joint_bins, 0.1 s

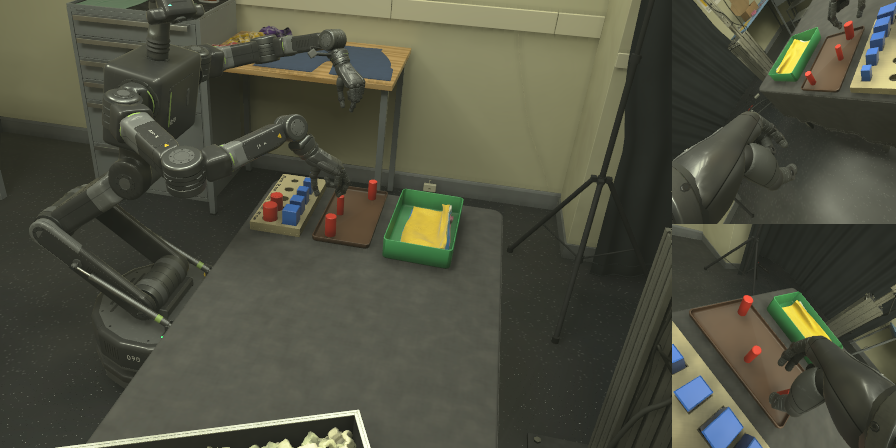R joints 89 39 -75 97 61 -68 37, 601 -124 108, 0 1 -100, 93 36 0, 42, tips 15 18 125, 24 75 125, 6 75 125, -10 40 66, -22 39 59. L joints 90 69 -64 95 95 -70 -12, 544 346 182, 0 0 -100, -81 59 0, 16, tips 15 -25 124, 16 -68 126, 6 -44 74, -10 -40 66, -21 -39 60. Torso joints 176. Base. Camera 964 -1642 932, -19 84 -51, 97 24 4

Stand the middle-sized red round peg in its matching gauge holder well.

126 131 129 121 135 133 111 112 128 128 128 128 128 128 128 128 128 128 128 128 128 128 128 128 128 128 128 128 128 128 43 128 128 128 128 128 128 128 128 128 128 128 128 128 128 128 128 128 128 128
